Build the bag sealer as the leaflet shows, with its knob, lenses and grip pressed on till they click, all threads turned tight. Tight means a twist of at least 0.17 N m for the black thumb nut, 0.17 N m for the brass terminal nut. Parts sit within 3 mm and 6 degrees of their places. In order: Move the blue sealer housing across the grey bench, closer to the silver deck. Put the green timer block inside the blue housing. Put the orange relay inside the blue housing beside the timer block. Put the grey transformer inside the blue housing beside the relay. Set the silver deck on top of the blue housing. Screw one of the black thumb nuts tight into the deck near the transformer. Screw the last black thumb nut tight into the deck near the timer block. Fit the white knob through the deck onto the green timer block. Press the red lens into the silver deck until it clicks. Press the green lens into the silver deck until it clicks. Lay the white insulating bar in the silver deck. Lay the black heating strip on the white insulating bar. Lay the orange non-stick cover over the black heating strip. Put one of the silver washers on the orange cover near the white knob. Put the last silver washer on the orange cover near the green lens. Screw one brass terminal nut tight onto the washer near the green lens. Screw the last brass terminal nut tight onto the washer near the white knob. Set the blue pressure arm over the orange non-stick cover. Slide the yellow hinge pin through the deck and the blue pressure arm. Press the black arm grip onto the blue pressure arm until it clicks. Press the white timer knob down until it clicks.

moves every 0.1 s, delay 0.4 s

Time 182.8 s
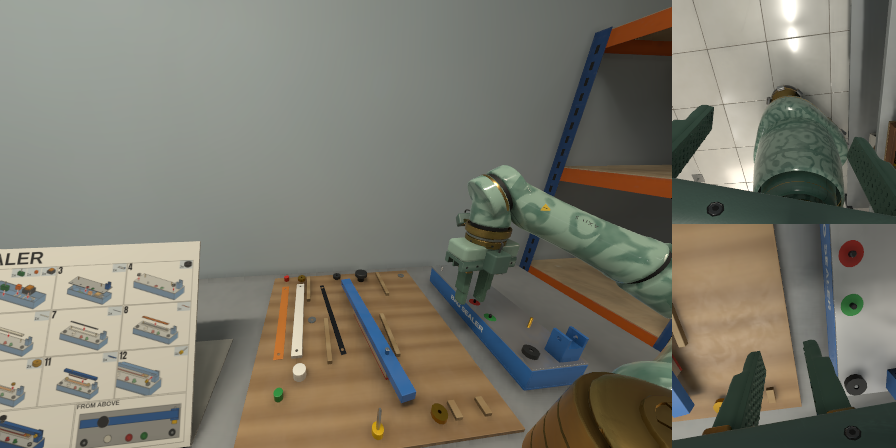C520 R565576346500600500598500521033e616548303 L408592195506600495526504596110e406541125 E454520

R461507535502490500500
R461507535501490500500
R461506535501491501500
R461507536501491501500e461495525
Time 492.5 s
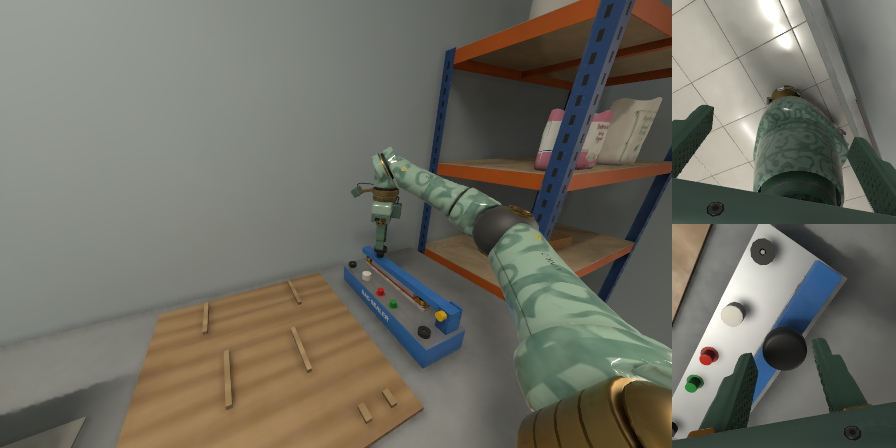C520 R535570395500600500535500594022e573536338 L408592195506600495526504596110e406539125 E454520

R501507500
R500509500
R500509500
R500513500
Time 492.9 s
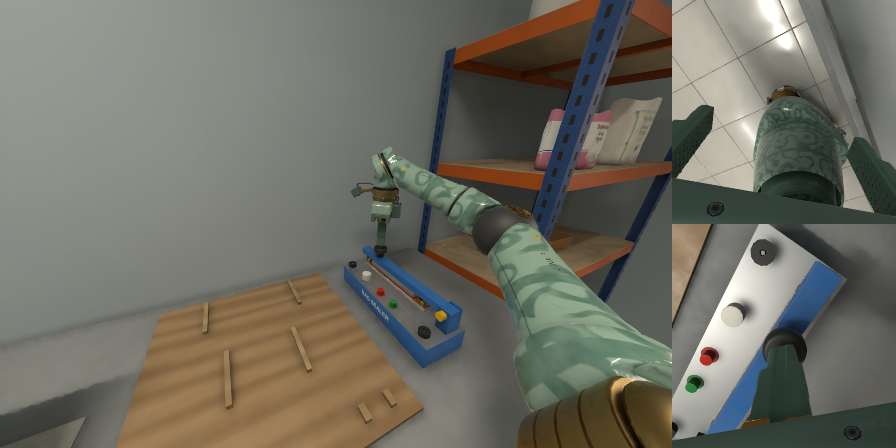C520 R535570395500600500535500594000e574536338 L408592195506600495526504596110e406539125 E454520

R500516500
R500516500
R501515500
R501509500
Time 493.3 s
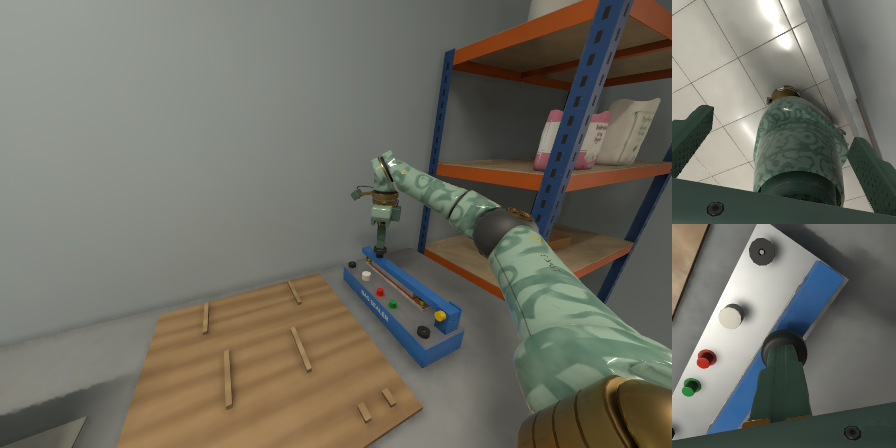C520 R535572396500600501535499594000e574537339 L408592195506600495526503597110e406539126 E454520

R501501500
R500495500
R500489500
R500490499
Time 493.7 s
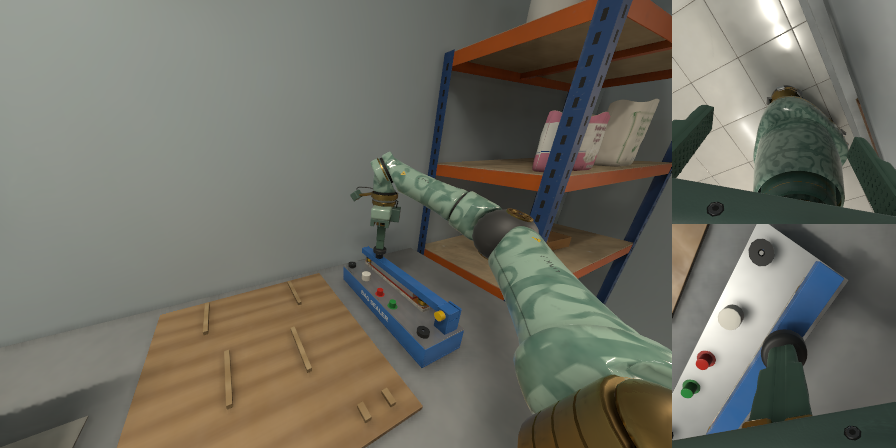C520 R535572396500600501535499594000e574537339 L408593195506600495526503597110e406539126 E454520

hold
hold
R501499500500500500540
R501499500500500500540
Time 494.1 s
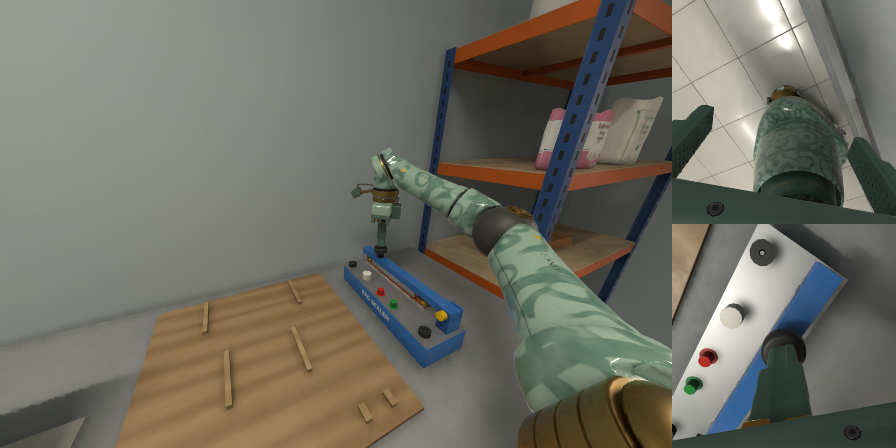C520 R535569395500600500535500594000e573536338 L408592195506600495526504596110e406539125 E454520

R500499500500500500533
hold
R500498499
R501489499
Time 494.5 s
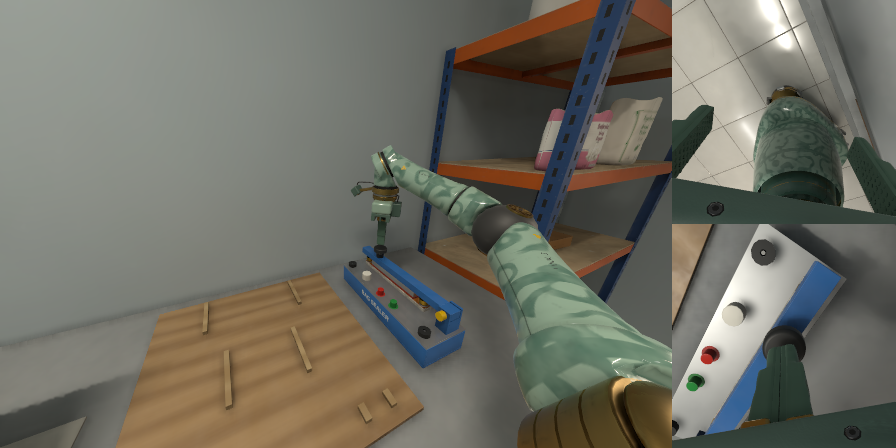C520 R535569395500600500535500594028e573535338 L408592195506600495526504596110e406539125 E454520

R501478497500500500521e498484498 Le500501500
R501467489e502477493
R503460480501500500530e509474490
R504461473
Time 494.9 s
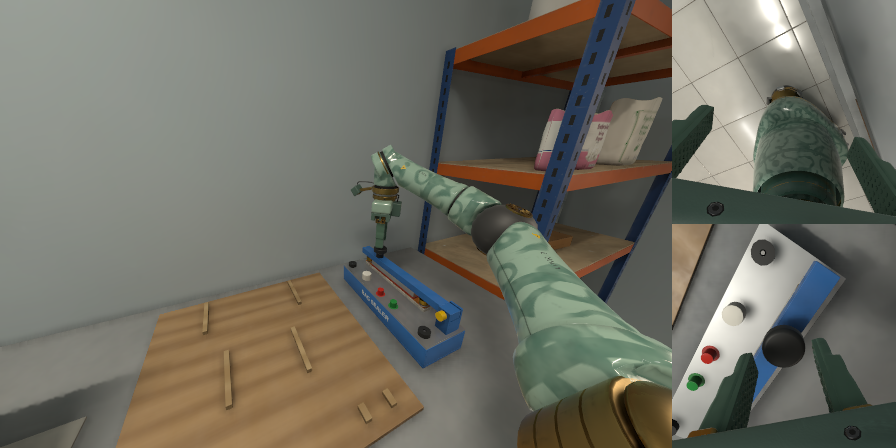C520 R535568395500600500535500594046e573534338 L408592195506600495526504596110e406539125 E454520

R504466470500500500514
R503475476
R502483484
R501492492
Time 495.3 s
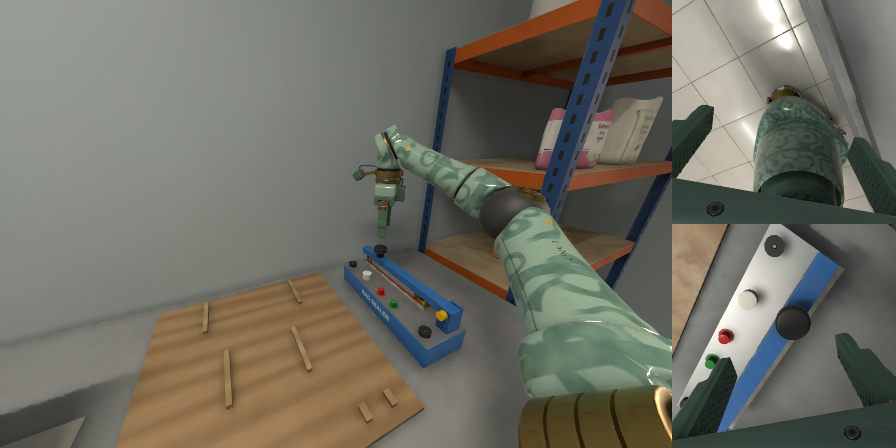C520 R535553389500600501535500594097e576524334 L408592195506600495526504596110e406539125 E454520

hold
hold
hold
R497508501500500500460
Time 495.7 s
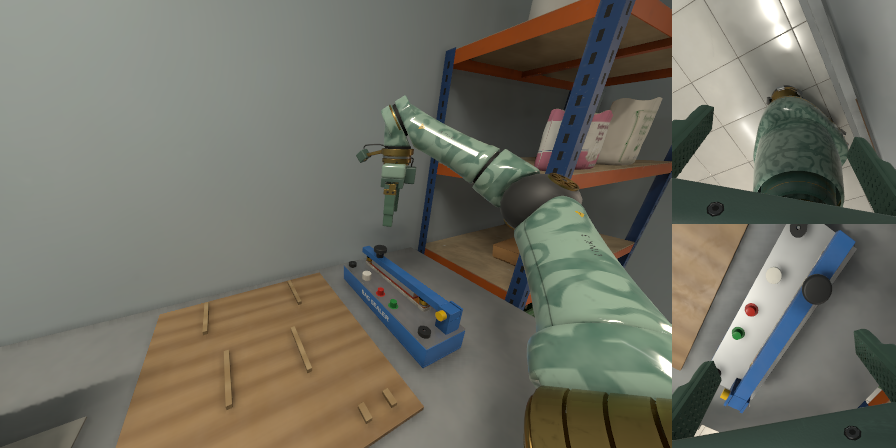C520 R536544381500600501534499594110e579521332 L408592195506600495526504596110e406539125 E454520

R493518502500500500460
R488530505499500500460
R484538506500500500460
R482543507500500500460
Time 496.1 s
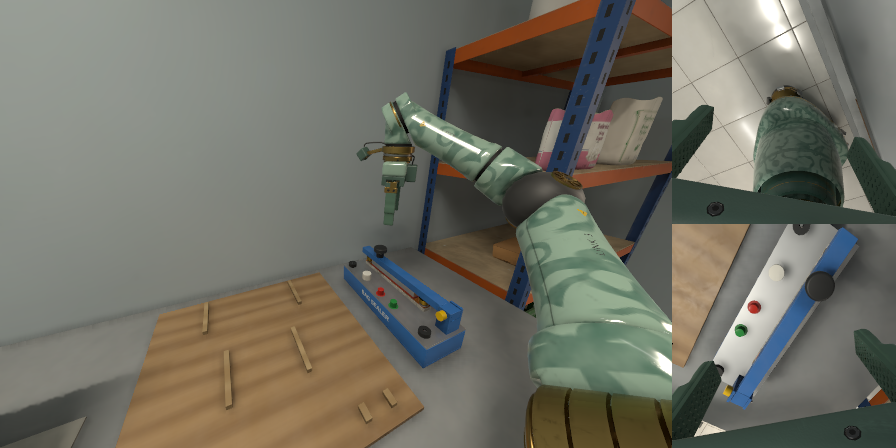C520 R536544380500600500534500594110e579522332 L408592195506600495526504596110e406539125 E454520

R483543506500500501468
R486540505
R490535503
R494531502
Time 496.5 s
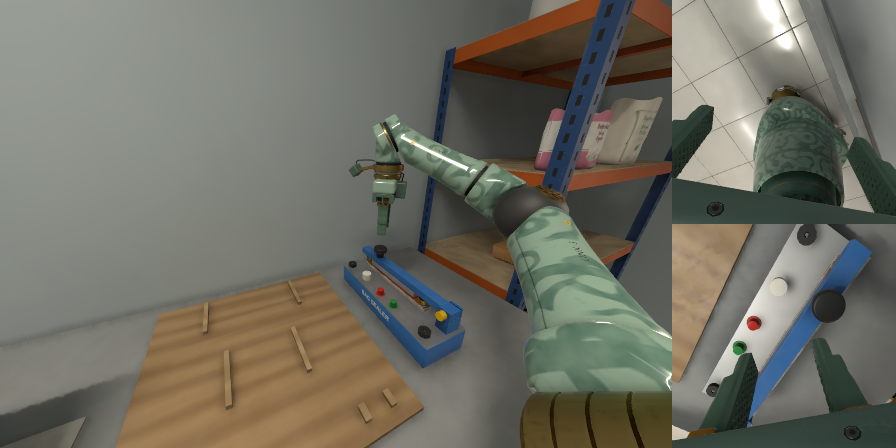C520 R530558382501600500534500594022e577530336 L408592195506600495526504596110e406539125 E454520

R497529501
R499525500
R500520500
R500514500
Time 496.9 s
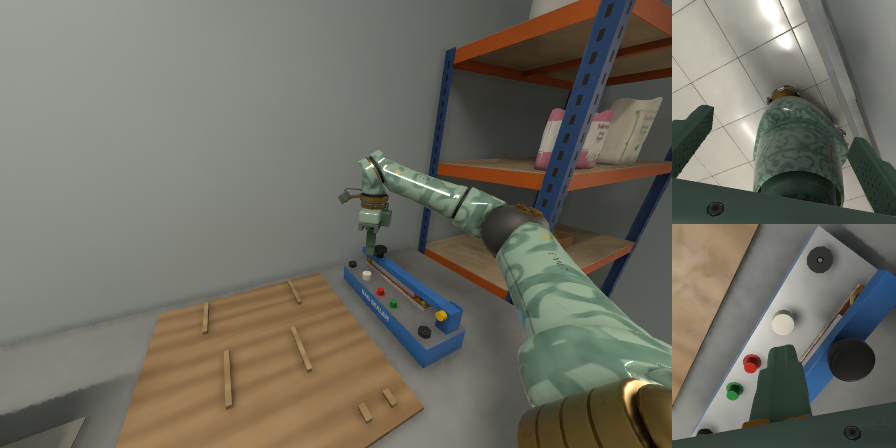C520 R525575384500600500535500594000e576537337 L408592195506600495526504596110e406539125 E454520

R501511500
R501509500
R501510499
R501514500
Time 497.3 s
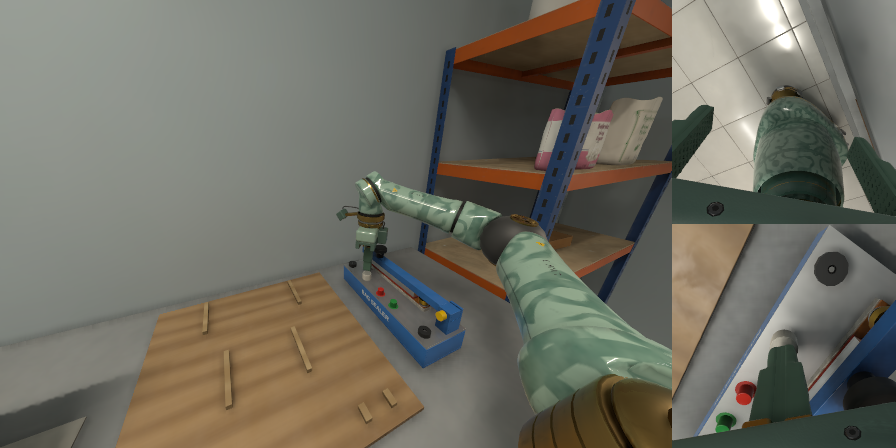C520 R524585385500600500534500594000e577541337 L408592195506600495526504597110e406539125 E454520

R501517500499500499500
hold
hold
R501510500
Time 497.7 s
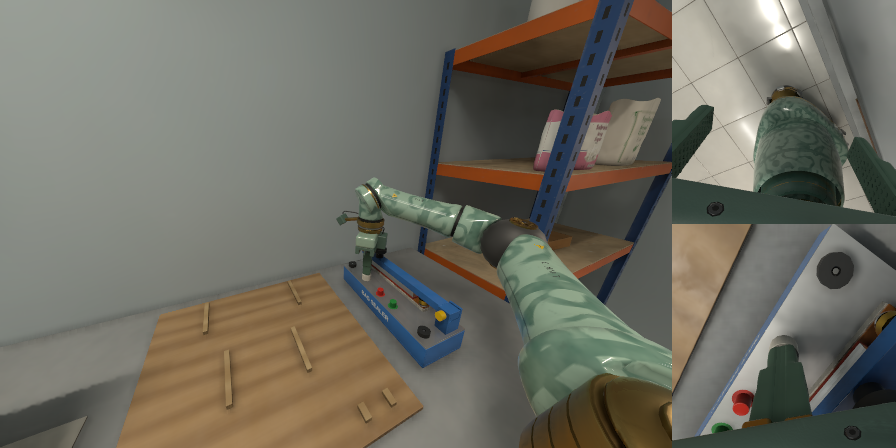C520 R524587385499600501534499594000e578542338 L408592195506600495526503597110e406539126 E454520

R501504500
R501498500
R501494500
R500493500
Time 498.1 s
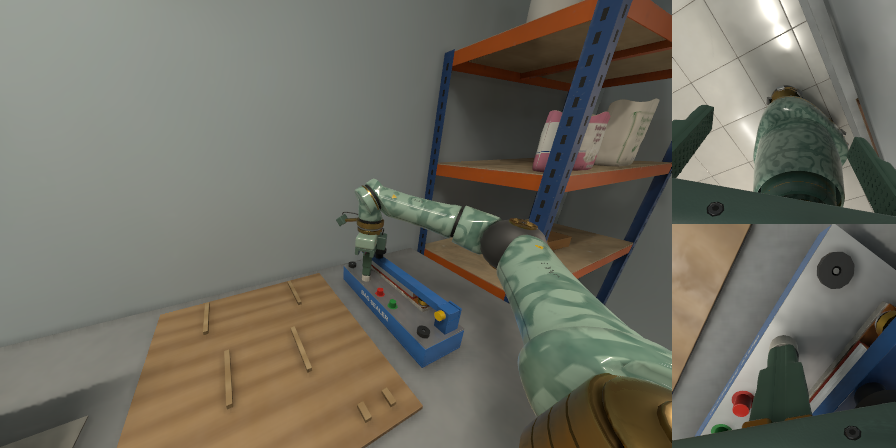C520 R524587386500600501534499594000e577542338 L408592195506600495526503597110e406540126 E454520

R500496499
hold
hold
R501489500
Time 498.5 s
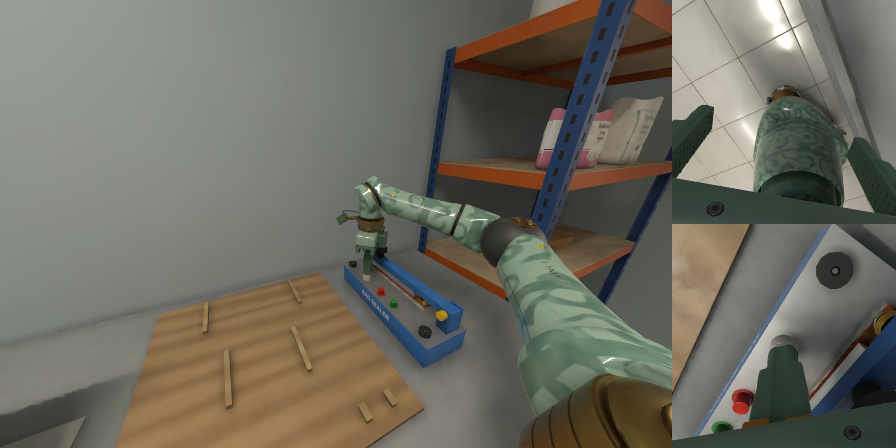C520 R524585385500600500534500594000e577541337 L408592195506600495526504596110e406539125 E454520

R501478499
R500466498e496485500
R501459496500500500540e496480500
R502457491500500500540
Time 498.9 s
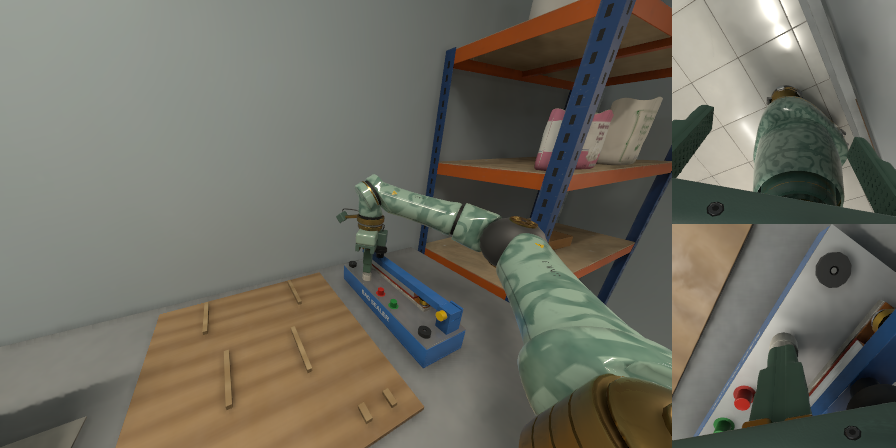C520 R524584385500600500535500594000e577540337 L408592195506600495526504596110e406539125 E454520

R503460486500500500540
R504465483500500500540
R504470482500500499540
R503478486500500499540
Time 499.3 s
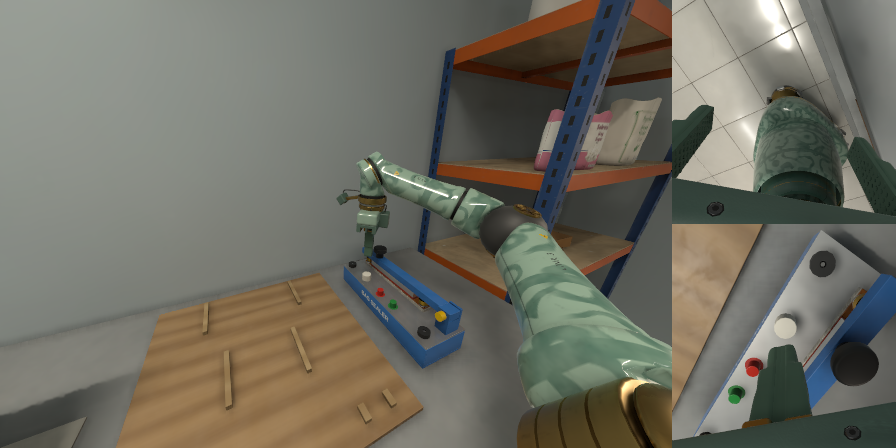C520 R525568383500600500535500594028e576534337 L408592195506600495526504596110e406540126 E454520

R502486490500500500530
R501493495
hold
hold
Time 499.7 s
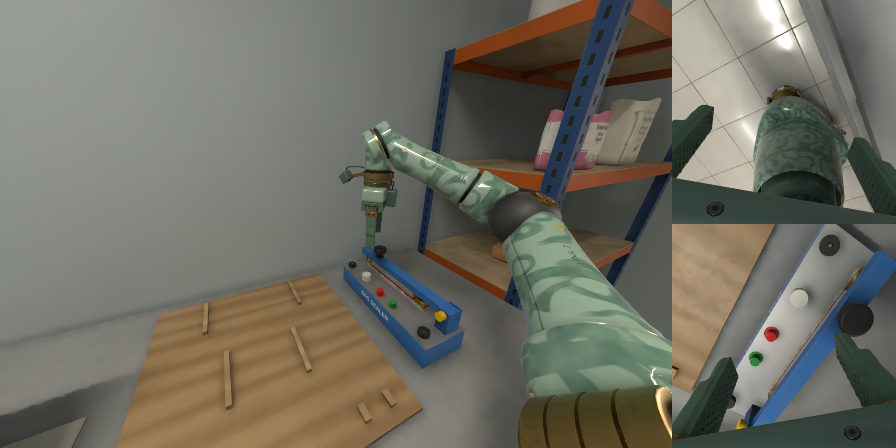C520 R526555376500600501535499594107e577528335 L408592195506600495526504596110e406540126 E454520

hold
hold
hold
hold
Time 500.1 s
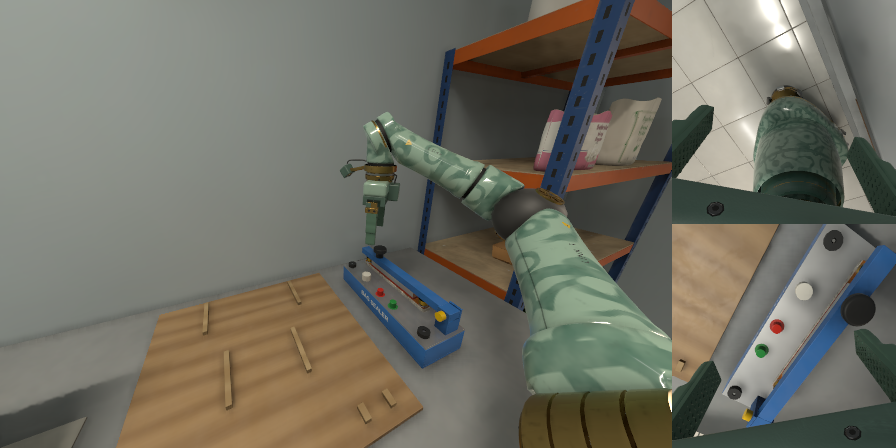C520 R526553375500600500535500594110e578528335 L408592195506600495526504596110e406539125 E454520

hold
hold
hold
hold
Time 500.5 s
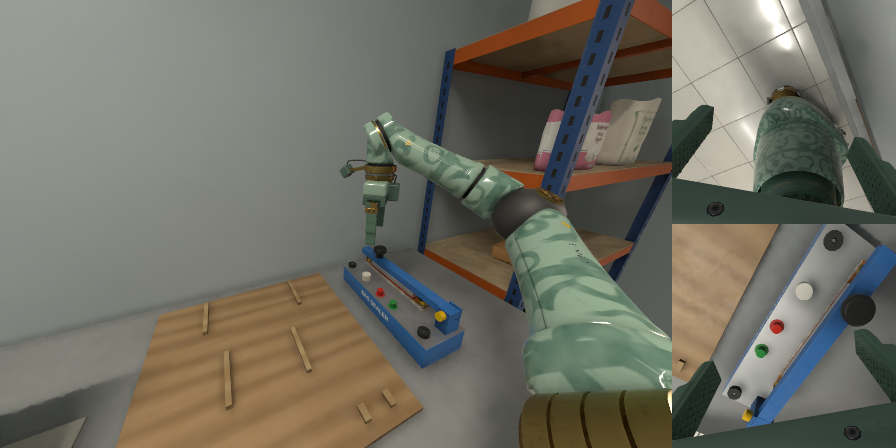C520 R526553375500600500535500594110e578528335 L408592195506600495526504596110e406539125 E454520

hold
hold
hold
hold
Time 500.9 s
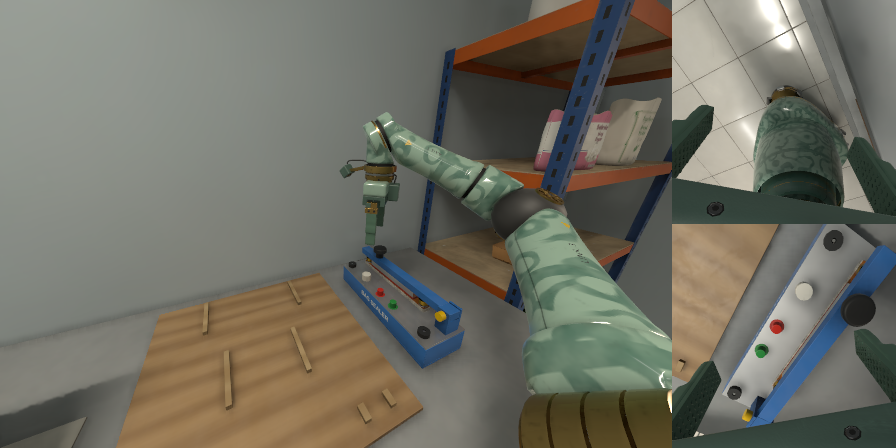C520 R526553375500600500535500594110e578528335 L408592195506600495526504596110e406539125 E454520

done
